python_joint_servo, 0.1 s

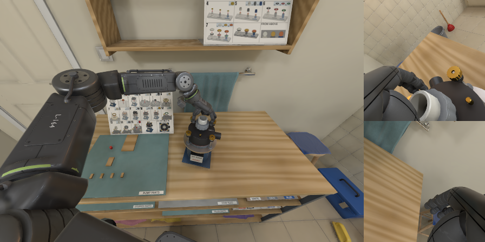R joints 28 104 -4 120 96 -72 30, 419 -384 383, 0 0 -100, 100 0 0, 81, tips 13 -10 103, 18 89 104, 3 90 105, -11 90 102, -24 88 86. L joints 104 36 -105 90 120 -52 -33, 539 61 253, 0 2 -100, -21 98 2, 62, tips 13 -2 104, 20 -77 106, 6 -77 105, -8 -34 54, -18 -32 49. Torso joints 719. Base. Head 18 42. Camera 133 25 616, 71 23 -67, 31 -95 0
right.servo_j([0.484, 1.815, -0.063, 2.091, 1.675, -1.255, 0.515])
right.gripper.move(0.081)
right.move_thumb(0.013, -0.010, 0.103)
right.move_index(0.018, 0.089, 0.104)
right.move_middle(0.003, 0.090, 0.105)
right.move_ring(-0.011, 0.090, 0.102)
right.move_little(-0.024, 0.088, 0.086)
left.servo_j([1.822, 0.628, -1.827, 1.577, 2.097, -0.911, -0.572])
left.gripper.move(0.062)
left.move_thumb(0.013, -0.002, 0.104)
left.move_index(0.020, -0.077, 0.106)
left.move_middle(0.006, -0.077, 0.105)
left.move_ring(-0.008, -0.034, 0.054)
left.move_little(-0.018, -0.032, 0.049)
torso.move(0.719)
base.move(0.000, 0.000, 0.000)
head.move(0.313, 0.731)

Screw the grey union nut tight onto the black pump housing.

right.servo_j([0.483, 1.815, -0.063, 2.090, 1.674, -1.254, 0.514])
left.servo_j([2.080, 0.605, -2.130, 1.815, 1.686, -0.631, 0.398])
left.move_index(0.020, -0.076, 0.105)
left.move_middle(0.005, -0.077, 0.105)
left.move_ring(-0.008, -0.034, 0.055)
left.move_little(-0.017, -0.032, 0.049)
